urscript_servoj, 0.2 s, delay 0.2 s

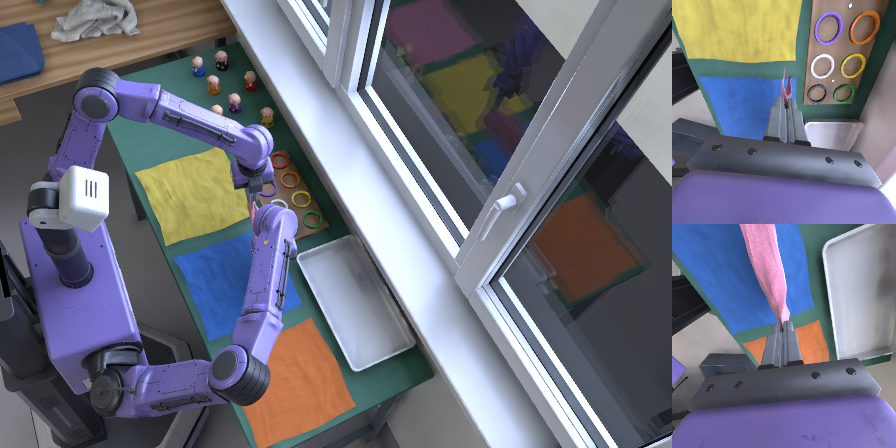R joints 131 26 67 98 94 101 -53, 459 -65 914, 0 0 -100, 99 -10 0, 2. L joints 159 11 25 100 3 -79 -46, 481 144 913, 0 -1 -100, 99 -11 0, 4. Torso joints 555. Base. Camera 167 -734 2410, 28 42 -86, 92 -38 11
servoj([2.2849, 0.4547, 1.1760, 1.7090, 1.6425, 1.7714, -0.9256]) # right
rq_move(248) # right
servoj([2.7794, 0.1866, 0.4309, 1.7380, 0.0556, -1.3708, -0.8025]) # left
rq_move(245) # left
set_torso([0.555])
set_base([0.000, 0.000, 0.0000])

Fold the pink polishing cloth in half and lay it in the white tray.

servoj([2.2840, 0.4521, 1.1760, 1.7065, 1.6424, 1.7717, -0.9264]) # right
rq_move(255) # right
servoj([2.7433, 0.2569, 0.4929, 1.7382, -0.0269, -1.4014, -0.7237]) # left
rq_move(247) # left
set_base([0.000, 0.000, -0.0004])
